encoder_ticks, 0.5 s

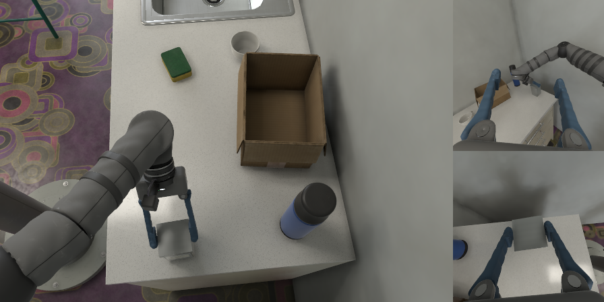R joints 117 43 -130 90 -141 131 98, 528 -465 122, -19 -63 -76, -95 30 -1, 72. L joints 85 36 -45 144 -139 66 17, 358 -61 446, 42 -91 -7, -87 -38 -32, 124. Camera 565 -630 941, 18 33 -93, 89 -45 1
3374,2538,571,3070,447,3535,3165,72,3014,2459,1535,3684,468,2801,2243,124

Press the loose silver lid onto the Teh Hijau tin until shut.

3369,2541,575,3061,455,3529,3156,63,3014,2459,1535,3684,468,2801,2243,124
